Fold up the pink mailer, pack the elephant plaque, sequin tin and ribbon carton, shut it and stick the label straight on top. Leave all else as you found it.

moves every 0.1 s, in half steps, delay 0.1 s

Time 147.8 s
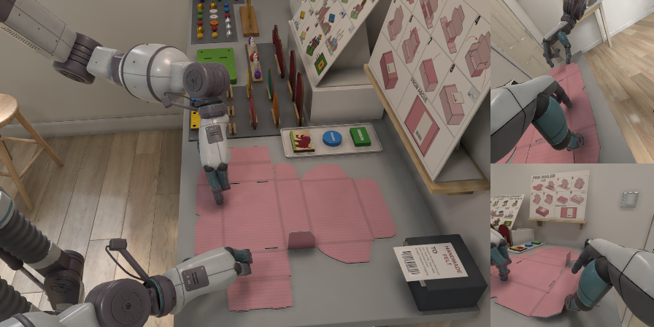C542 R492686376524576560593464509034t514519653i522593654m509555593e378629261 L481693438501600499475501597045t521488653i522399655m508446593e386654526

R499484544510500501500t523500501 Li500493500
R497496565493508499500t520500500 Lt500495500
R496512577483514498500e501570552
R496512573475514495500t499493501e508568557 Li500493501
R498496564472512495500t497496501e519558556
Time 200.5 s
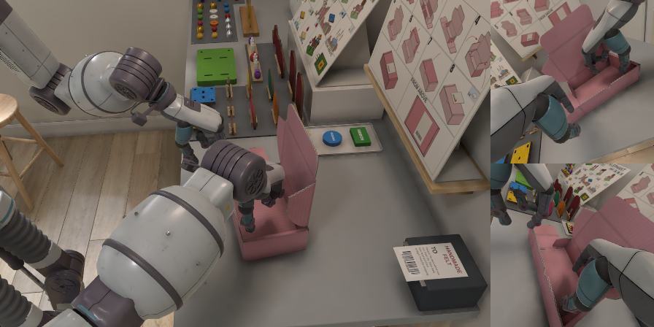C542 R509684407501600500555499584038t521517653i522597655m508554592e428637294 L475674442501600499401500483016t521468653i523416654m509446593e372667508

R501554502502496499500i500503500m500500501 L459530520501492502500t500505500i499495500
R500538500 L480532509i499498500
R499534498i500501500 L490536503t500506500i499495500
R499532498 L494538501t500503500i499498500
R497536499 L497536499t500505500i499495500
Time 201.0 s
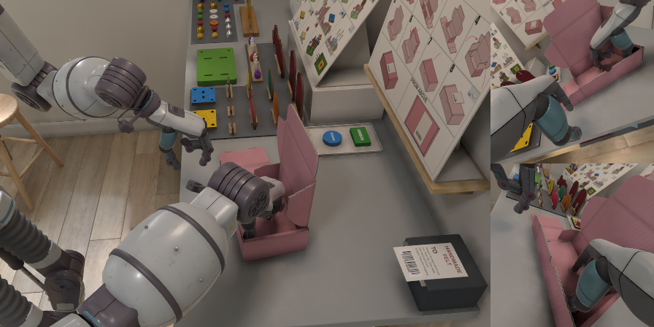C542 R509694407500600501553499585040t522516653i522599655m509554593e426640296 L466683446500600500402500479027t521475653i522409654m509446593e358667512

R497542499 L498532501t500507500i499493500
Lt501510500i500490500
Ri500501500 L504506500t500511500i500489500
Rt500502501 Lt500508500
Rt500503501
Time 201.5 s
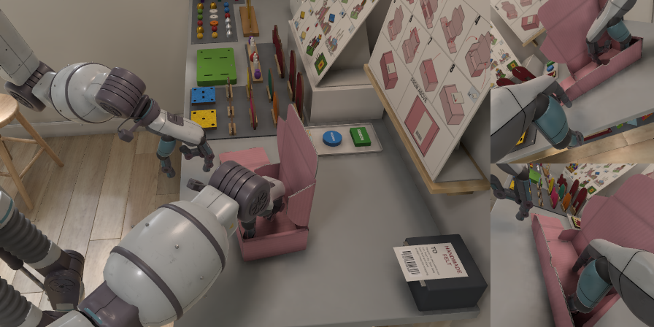C542 R509694408500600500553500585040t521515653i521598654m509554593e427640297 L465687446500600500402500479045t521487653i521397655m509446593e356667512

hold
Ri500501501
L509496500
Rt501503501 L512494501
Ri501502501 L512496501
Rt501504500
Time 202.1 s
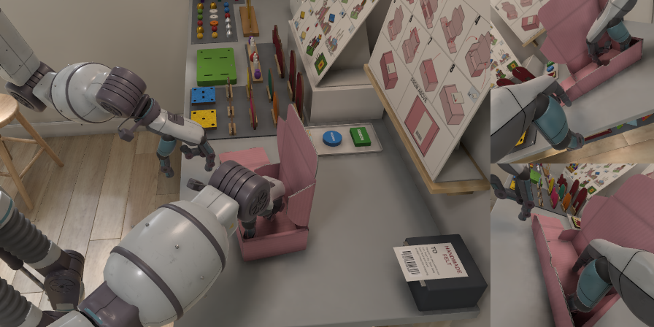C542 R509694408500600500553500585040t521516653i521598655m509554593e427640297 L466686446500600500402500479048t521489653i521395655m509446593e356667512

hold
Ri500502500
Ri500502500 L507500501
Ri500502500 L525500505t500503500i500497500e521498505
L547500507t500507500i500493500
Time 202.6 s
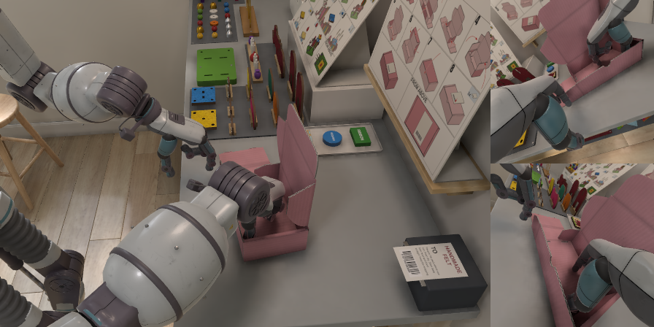C542 R509694407500600501553499585040t521516653i521599655m509554593e427640296 L466686446500600500402500479049t521489653i521395655m509446593e358667512

L559502504t500506500i500494500
Rt500504501 L560502497
L557502487i500497500
L551502477
Rt500505500 L543502466
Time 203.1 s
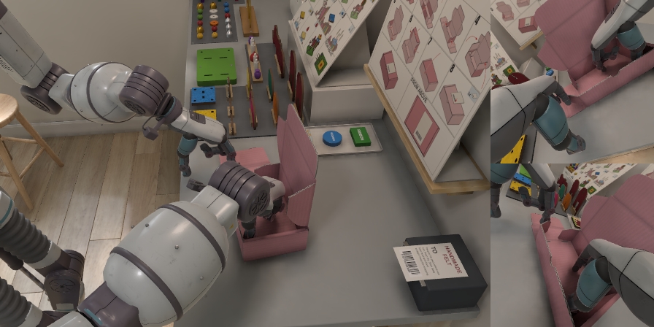C542 R509694407500600500553500585040t521516653i521599655m509554593e427640297 L479686446499600500402499479057t521495653i521389655m509446593e368668509

L534502457
L522502452e531506465
L511502449e523506467
Ri500502500 L498502449i501499500
L485504451
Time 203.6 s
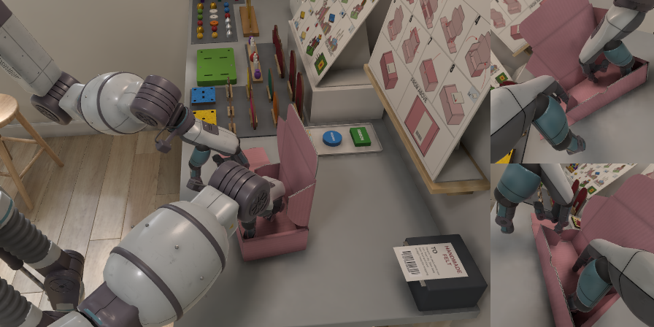C542 R509694407500600500553500585040t521516653i521599655m509554593e427640297 L485686435500600500402500479059t521496653i521388655m509446593e377670499

L478504460i501500500
L477502469
L494494489i500502500
Rt500505500 L518484508
Rt501505500 L532468521i500503500
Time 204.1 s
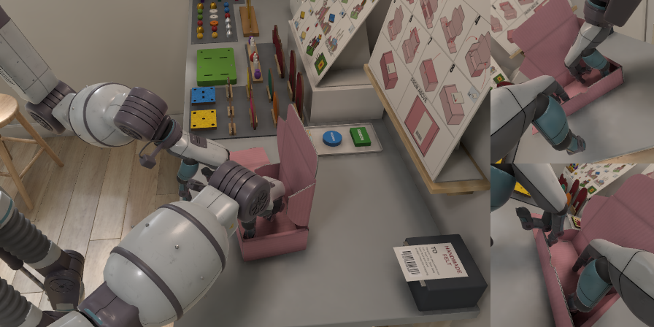C542 R509694407500600500553500585040t521517653i521600654m509554593e427640297 L481685426500600500402500479059t521496653i522387654m509446593e377672493

L533456528t500498500
Rt502506500 L529452541497500506500t500499500i500502500e536486521
L524458557492500511500t501498500i500502500
R497542499 L520470580487498518500t500497500i500504500
Rt502505501 L516486593482498526500t500490501i500510501m500500498
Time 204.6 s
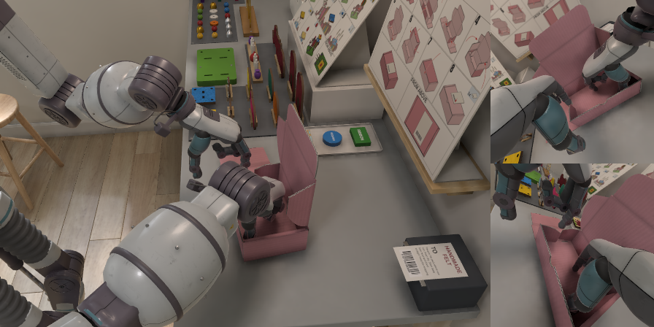C542 R509694407500600500552500585040t522517653i522600654m509554593e427640297 L486674435496600497402496479057t521495653i522390654m509446593e383669497

Rt503505501 L514496602480498527500t500497500i500503500m499500500
L512502603482498526500t500494500i500506500m500500499
L509514597486498521500t500501500i500498500m500500501
L505528593491498514500
L503542589m500500501
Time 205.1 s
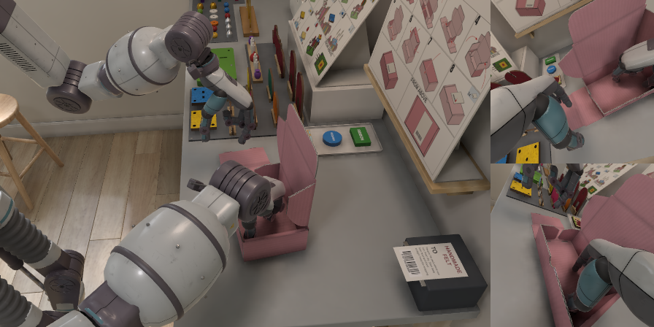C542 R509694407500600500552500585040t522516653i522599654m509554593e427640297 L488672460475595482406472480046t521488653i522397655m508446592e384665507

Rt503506500 L500548584499500503500
L502534554
Ri500501501 L503516519
L505504502
hold
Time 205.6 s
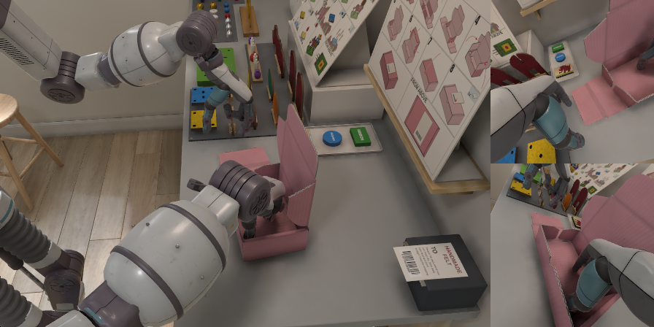C542 R509694407500600500552500585040t522516653i522599655m509554593e427640296 L487680477472594479407468481049t521489653i522395655m508446593e377663515

hold
L504504500
L504506500
L504508500
L504508500
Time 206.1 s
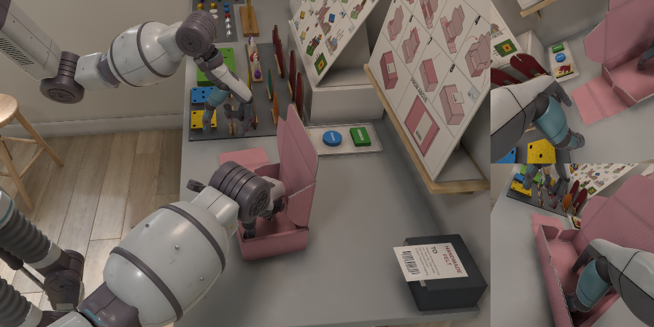C542 R509694407500600501552499585040t522516653i522599655m509554593e427640296 L487680477473594480407469480049t521489654i522395655m508446593e376663515

Ri499501500
hold
hold
L503530505
Ri500501499 L502554508
L501556506
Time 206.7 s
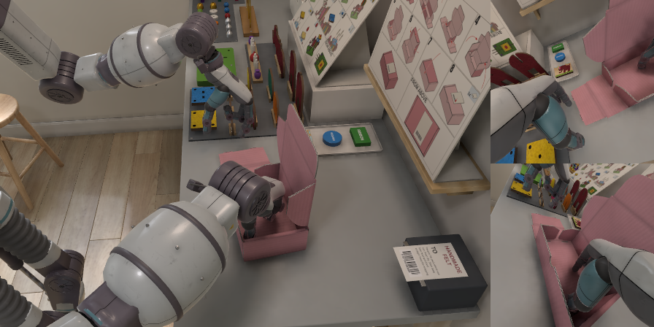C542 R509694407500600501552499585040t522516653i521599655m509554593e427640296 L487684477472594480407468480049t521489653i522395655m508446593e374664515

L504540500
L506524490
L507514483
L508512477
Ri499500501 L507510476
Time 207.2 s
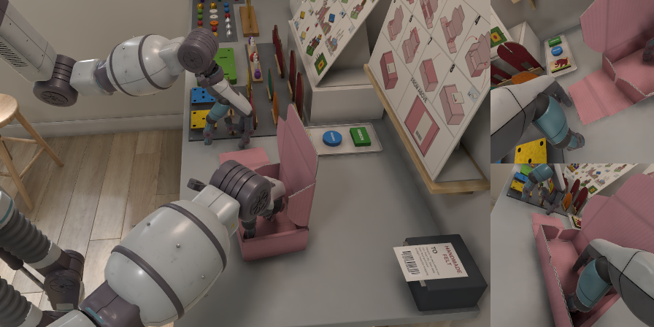C542 R509694407500600500552500585040t522517653i521600654m509554593e427640297 L487691476473594480407469480048t521489653i521396655m508446593e373665513

Ri500500501 L507510483i500498500
Li501497500
hold
Rt504506501
Ri500500501 L503508494495500503500i502496500
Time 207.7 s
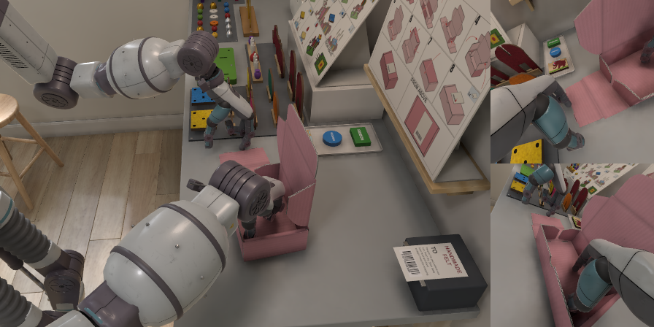C542 R509694407500600500552500585040t522516653i521599654m509554593e427640297 L488691474474594480407470479048t521489654i520396655m508446593e373665512

L503498496477496499500
L502488499458490493500
Rt503507500 L502482499447486490500i503498500
L502480495446486488500
Ri500502500 L502480487450488488500
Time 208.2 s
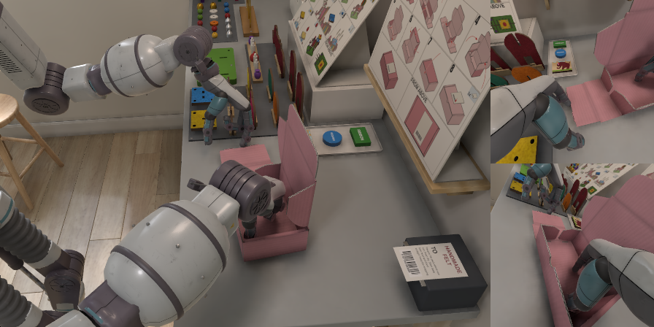C542 R509694407500600500552500585040t522516654i521598655m509554593e427640296 L487686474484584447407469479050t521489654i520392654m508446593e364669507

L502484483458490489500i504501501
Ri501501500 L505492479473498487500
L506504478487506484500i504502501
L508520477497512474500
L506536478502516465500
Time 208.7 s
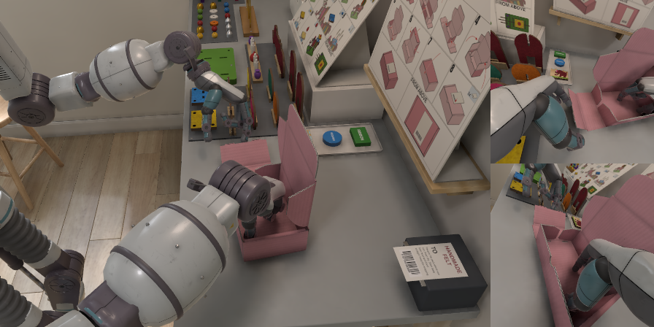C542 R509694407500600500552500585039t522517654i521599655m509554593e427640297 L488682471497573432404478481048t521489653i523396655m508446593e357671501

L506540481504518461500
L508532489505516459500
L512518489505516459500i499500500
L517506484504516461500
Rt503506499 L519496481506516460500i499500500e490502494
